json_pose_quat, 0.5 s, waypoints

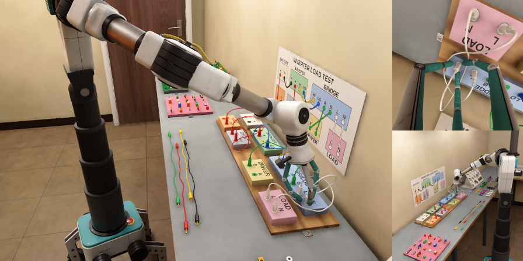R 535 -701 58, 16 -23 -96, 45 88 -14, 27, tips 0 -19 199, 18 10 200, -17 9 199. Base. Camera -107 -1194 703, 40 79 -47, 89 -46 -2
{"arm": {"position": [0.535, -0.701, 0.058], "rotation": [0.104, 0.221, 0.965, -0.095], "gripper": 0.027, "thumb": [0.000, -0.019, 0.199], "index": [0.018, 0.010, 0.200], "middle": [-0.017, 0.009, 0.199]}, "base": [0.000, 0.000, 0.000]}

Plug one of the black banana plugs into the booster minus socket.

{"arm": {"position": [0.519, -0.692, 0.161], "rotation": [0.098, 0.220, 0.966, -0.097], "gripper": 0.026, "index": [0.017, 0.010, 0.199]}}
